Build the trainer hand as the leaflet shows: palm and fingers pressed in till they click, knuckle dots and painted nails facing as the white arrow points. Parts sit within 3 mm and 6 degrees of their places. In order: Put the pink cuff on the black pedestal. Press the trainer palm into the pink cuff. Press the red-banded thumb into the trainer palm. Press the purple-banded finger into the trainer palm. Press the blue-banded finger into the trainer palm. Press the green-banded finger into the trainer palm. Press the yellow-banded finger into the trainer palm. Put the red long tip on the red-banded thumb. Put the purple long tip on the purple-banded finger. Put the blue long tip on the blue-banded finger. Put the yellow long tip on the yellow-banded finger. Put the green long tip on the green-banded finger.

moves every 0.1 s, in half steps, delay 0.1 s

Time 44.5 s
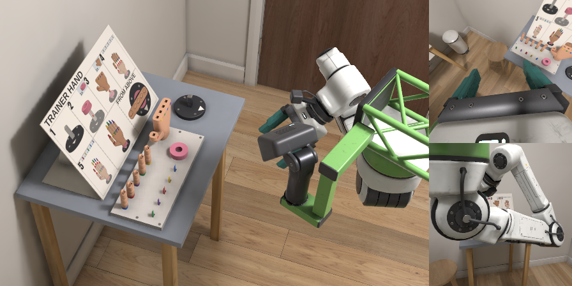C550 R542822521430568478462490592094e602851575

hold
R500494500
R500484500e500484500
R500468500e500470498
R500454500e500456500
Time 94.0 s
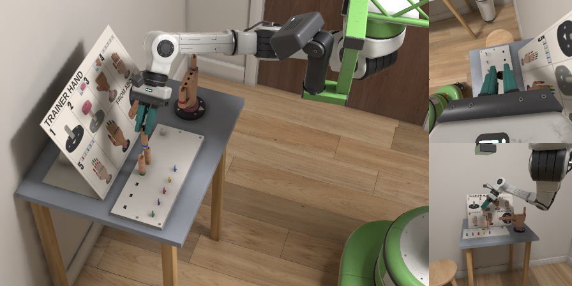C550 R462858566479577439405499531016e547834628

R543458601
R543460603
R543464603
R543468603
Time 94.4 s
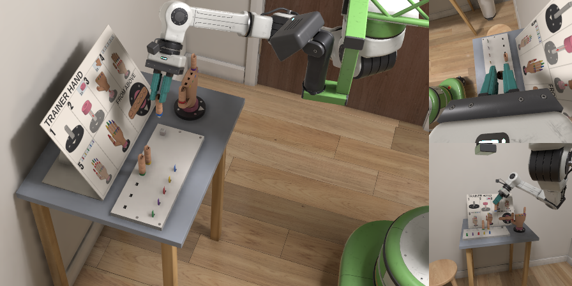C550 R471849587480577439405500531016e558831638

R543472603
R545478605
R545482605e543488523
R545490605
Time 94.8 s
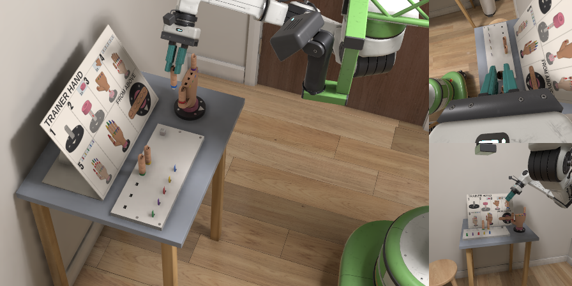C550 R480844609480577439405500531016e568827645

R543502603
R539518593
R532532575
R519542543
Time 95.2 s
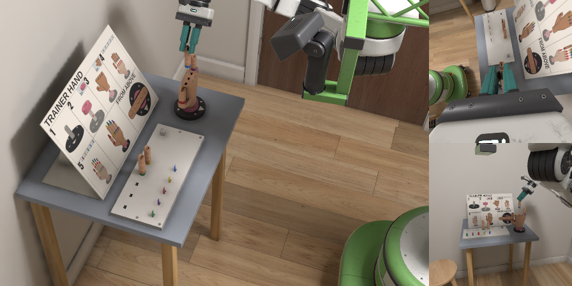C550 R488846629480576439405500531016e577825649

R508542516
R500532502
R500518500
R500508498
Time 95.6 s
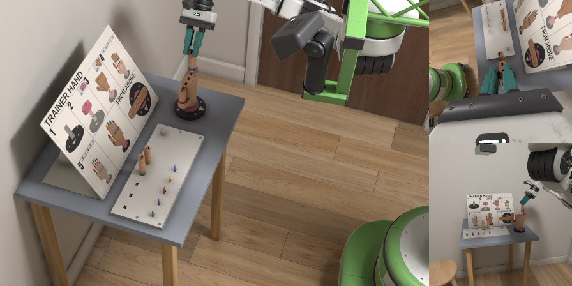C550 R490853633480577439405500531016e579828648

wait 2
R500498500
hold
R500500500
R500506500
R500512500
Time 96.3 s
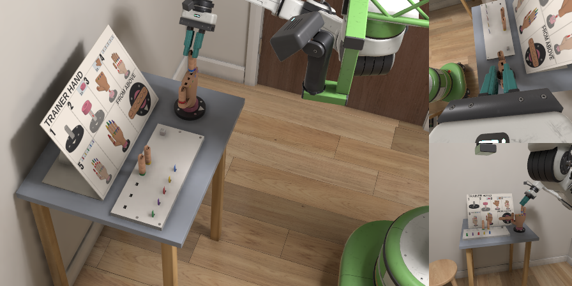C550 R490854633480577439405500531016e579828648

R500516500
R500512500
R500506500
hold
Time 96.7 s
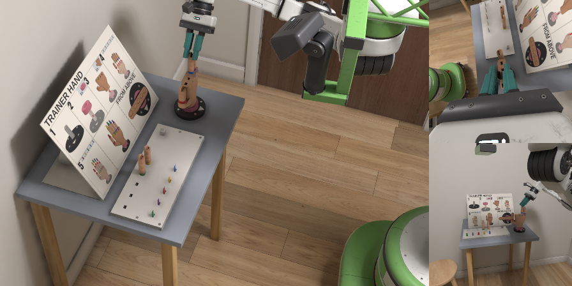C550 R490857633480577439405500531016e579829647

hold
R500506500
R500512500
R500516500
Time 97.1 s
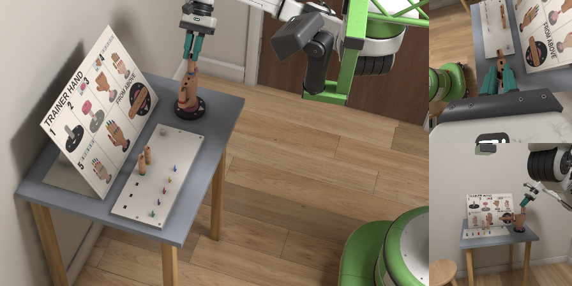C550 R490858633480577439405500531016e579829647

R502514500
R500516498
R500516498
hold
hold
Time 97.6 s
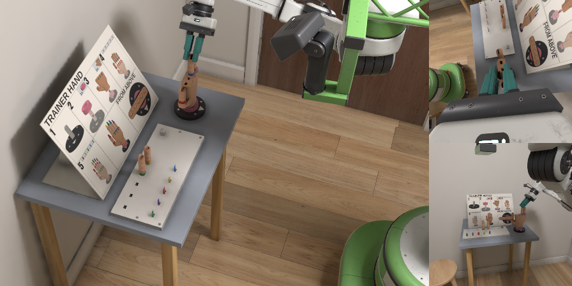C550 R490859633480576439405500531016e579830647

R500504498
R500496498
R500494498
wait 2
R500496500500500500514
R500498500
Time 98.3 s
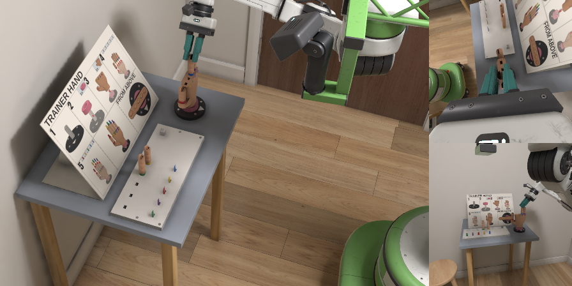C550 R490859633480577439405500531016e579830647

hold
R502500500
hold
hold
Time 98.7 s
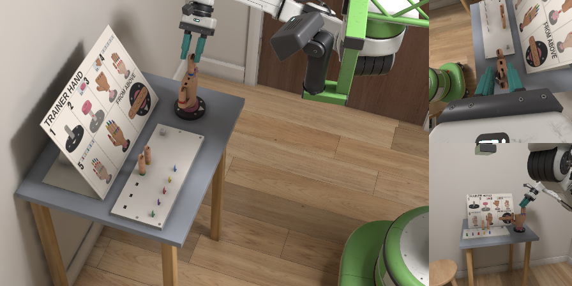C550 R490858633480577439405500531030e579830647

hold
R500500500
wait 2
R500492500
R500484500
R500466498
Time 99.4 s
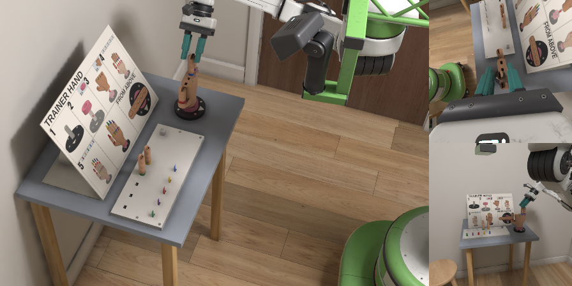C550 R490857633480577439405500531030e579829647

R496454492
R487456470
R474468443502500500500
R462490419502500498500
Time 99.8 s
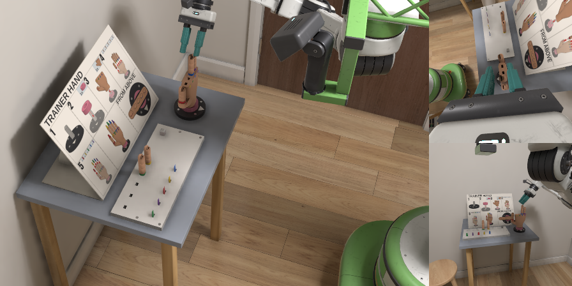C550 R489850631480577439405500531030e578827648

R457506407502500498500
R455522399502500498500e457522473
R455528399504500500500e457524471
R455534401504500500500e455520469
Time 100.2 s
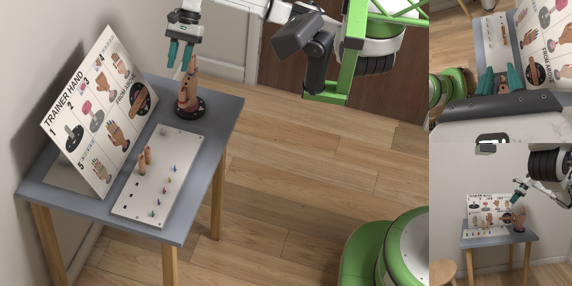C550 R480851612481578441405500531030e570829645

R457536403504500500500e455518469
R457540405504500500500
R457544405504500498500
R459548407504502498500
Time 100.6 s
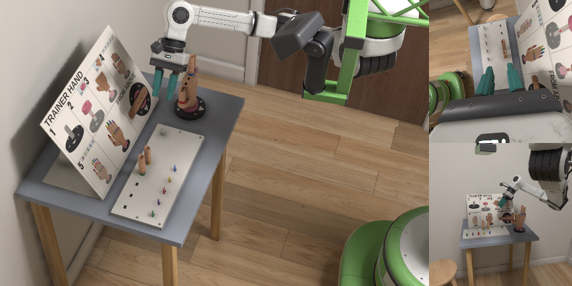C550 R471858591482580443405500531030e560832638

R459550409504502500500
R461558413504500500500
R462564419
R472572437502500500500
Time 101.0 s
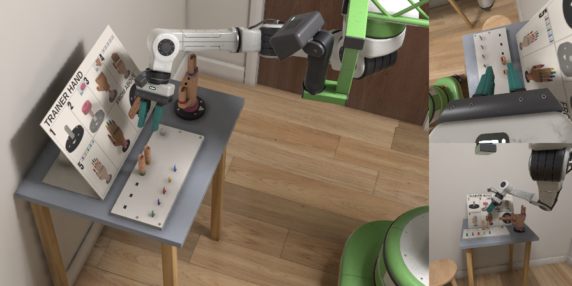C550 R462869572483582446405500531030e549835629

R481576459
R491564480
R496548494
R500530502
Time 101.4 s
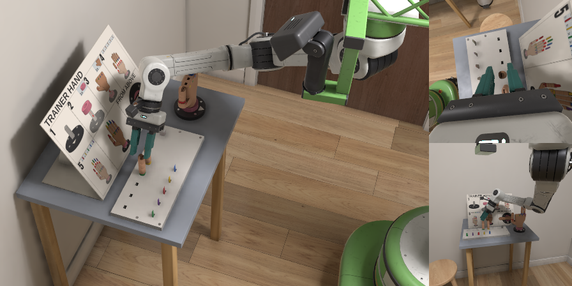C550 R457884562483583446405501531030e545839622

R500518500
R500508500
hold
hold
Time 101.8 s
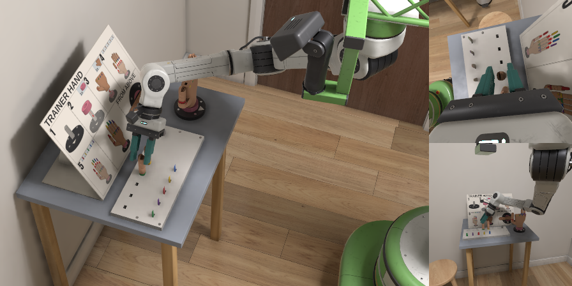C550 R457889562483583446405500531030e546841620

hold
R500498500502500500479
hold
R502500500500500500500
R502500500
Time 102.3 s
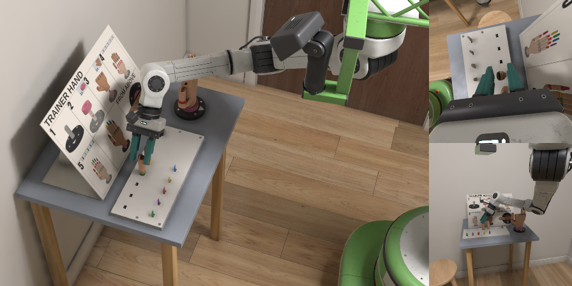C550 R457889562483583447405500531030e545841621

hold
hold
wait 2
R500492500
R500482500
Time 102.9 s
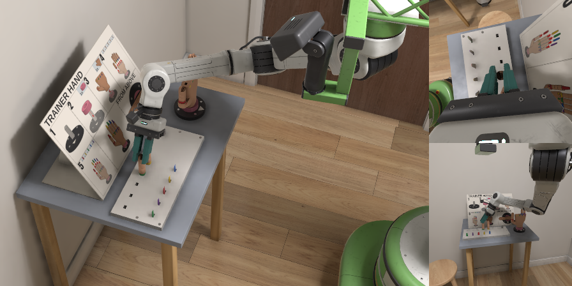C550 R457889562483583447405500531018e546841621

R500462500
R502442502e496484512
R504418510e495476520
R509400520
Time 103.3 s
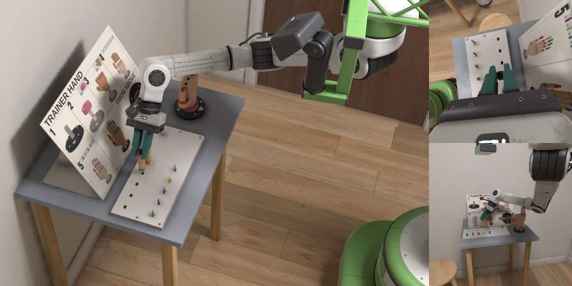C550 R457882562482583447405500531018e545839622

R517394535
R523398547
R530410563
R536420573
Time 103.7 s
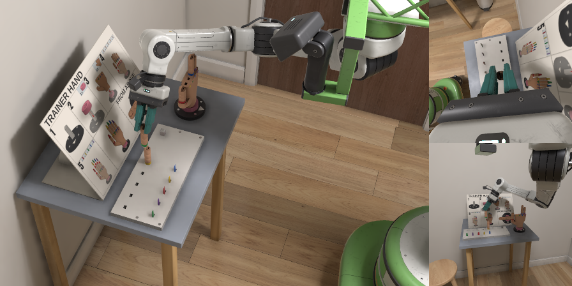C550 R461861569482583447405500531018e546831630

R539432585
R543446591
R545458597
R547466599
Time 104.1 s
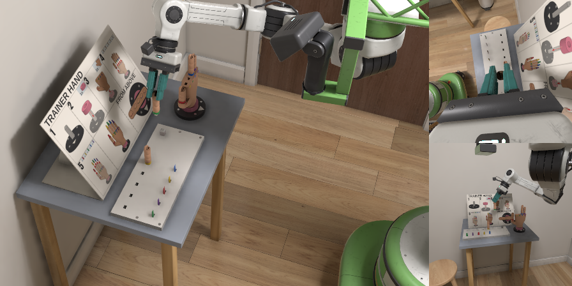C550 R469846586482583447405500531018e554824640

R549474602e553492530
R549482604
R549496604
R547508601
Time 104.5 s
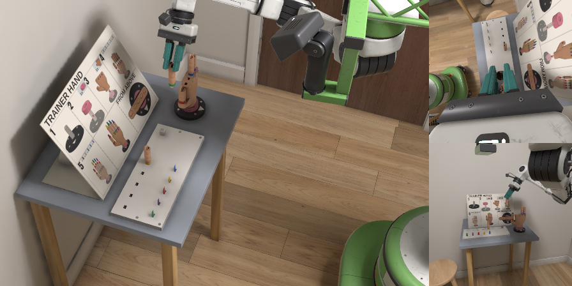C550 R479841608482583447405500531018e566822646

R541526585
R532542567
R517548539
R508542514
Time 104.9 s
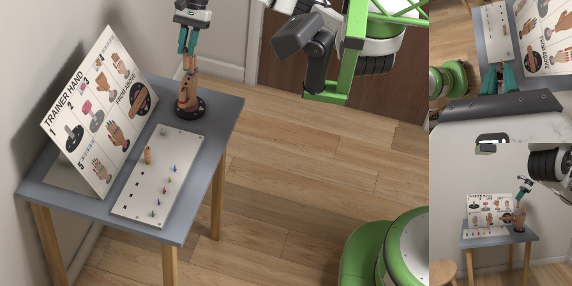C550 R487846626482583446405500531018e575823649

R500532500
R500520500
hold
hold
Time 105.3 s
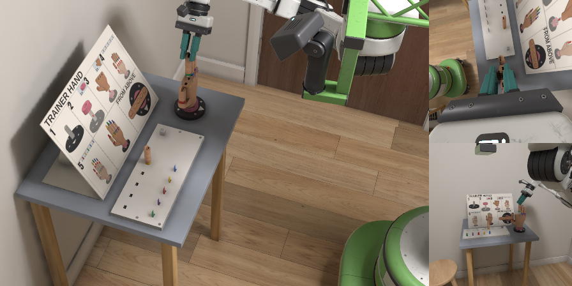C550 R488853628483583447405500531018e577826648

hold
R500506500
R500512500
R500516498
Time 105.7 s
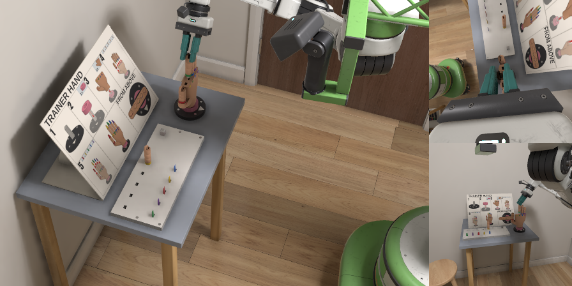C550 R488854628483583447405500531018e577827648

R500514500
R500510500
hold
hold
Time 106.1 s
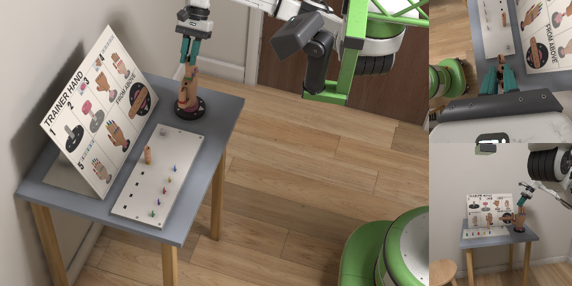C550 R488856628483583447405500531018e577828648

hold
R500504500
R500512500
R500516498
R500516498
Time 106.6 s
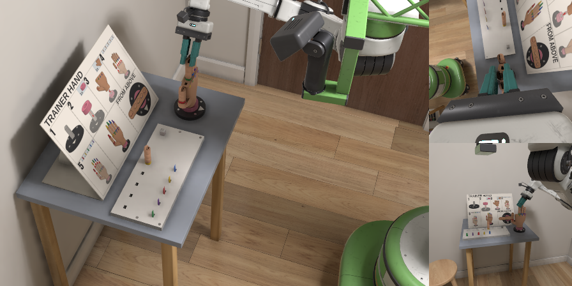C550 R488857628483583447405500531018e578828647

hold
hold
hold
R498504498
R500496498
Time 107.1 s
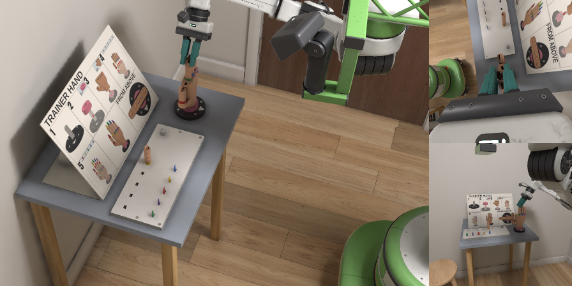C550 R488858628482583447405500531018e578828647

R500494498
hold
hold
R500496498500500500513
R500498498
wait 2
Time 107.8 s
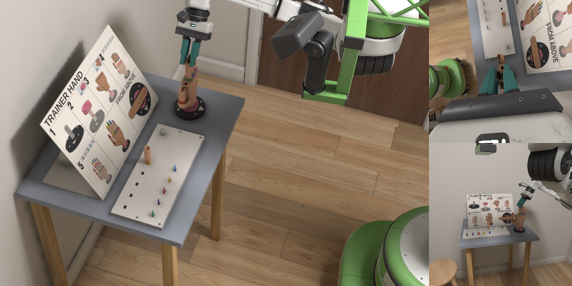C550 R488858628483583447405500531018e578828647

hold
hold
hold
hold
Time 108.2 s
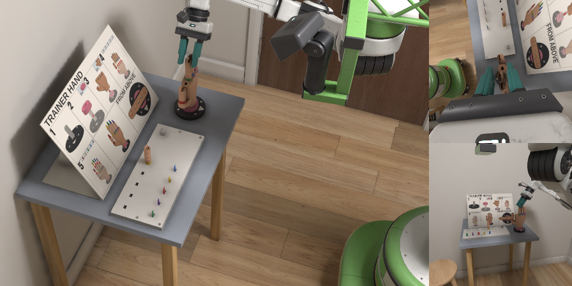C550 R488857627483583447405500531031e578828647

hold
R500492500
R500482500
R500466498
R496454492502500500500
R487458472504500500500
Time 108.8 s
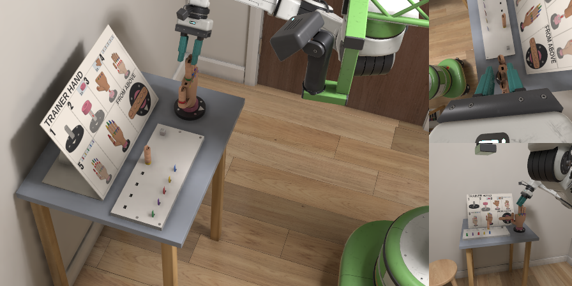C550 R488854627483583447405500531031e577826648

R476474447506500498500e468494493
R462502423506500496500
R455524409508500496500
R455540405512500496500
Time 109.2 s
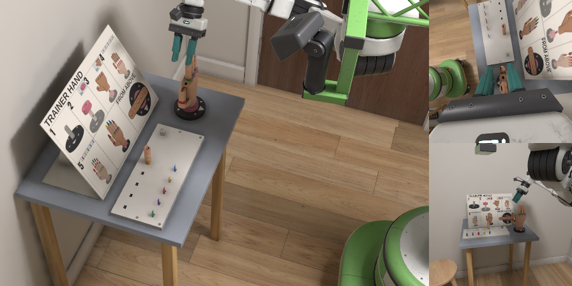C550 R483849618484585450405500531031e571824647

R457546407512500496500
R457552411512500496500
R457556413514500496500
R457560415514500496500
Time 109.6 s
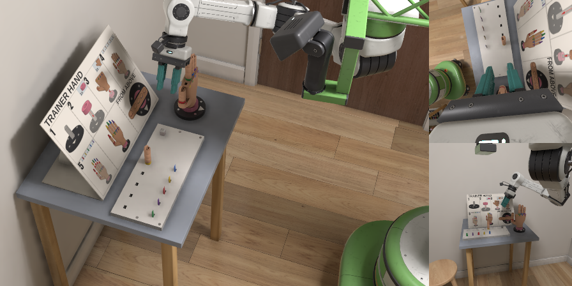C550 R473858598487589457405500531031e559826642

R458564417512500498500
R462570421512500498500
R466576427510500498500
R472582445508500498500e463526451
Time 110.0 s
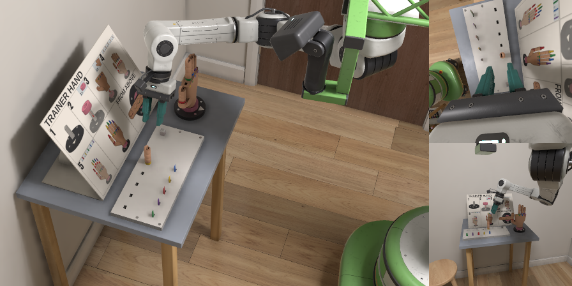C550 R465872580489593466405500531031e547827633

R481582463506502498500e477530457
R493568482e493528472
R498548494502500500500
R500530502
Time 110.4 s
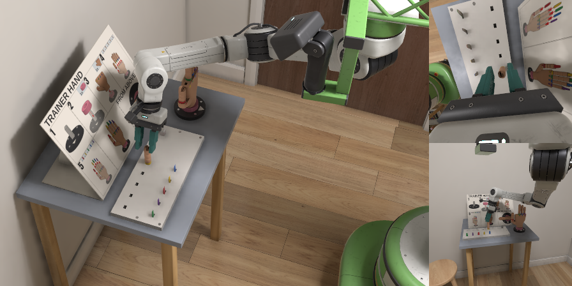C550 R460888571491595470405500531031e541833624

R500518500
hold
hold
hold
